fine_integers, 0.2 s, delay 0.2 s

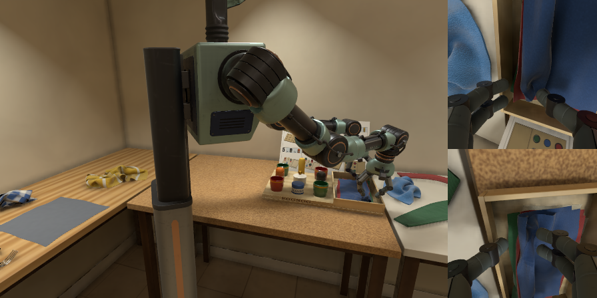R 627 -49 63, -1 22 -98, -80 58 14, 34, tips 0 -26 145, 12 25 146, -12 25 146. L 737 105 63, 36 -8 -93, -75 56 -34, 34, tips 0 26 145, 12 -25 147, -12 -25 146. Base. Camera -149 -767 510, 26 93 -28, 96 -28 -2
62695,-4857,6290,-13643,27106,3116,3427,0,-2625,14526,1152,2490,14642,-1151,2534,14632,73692,10514,6330,-12982,25121,-3511,3384,0,2605,14525,1151,-2476,14671,-1152,-2502,14640,0,0,0

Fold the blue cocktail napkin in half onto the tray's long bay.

62680,-4867,6299,-13643,27111,3116,3486,0,-2692,14497,1152,2520,14647,-1151,2546,14626,73620,10517,6481,-12987,25121,-3509,3420,0,2617,14500,1151,-2492,14652,-1152,-2514,14634,-11,-23,-1
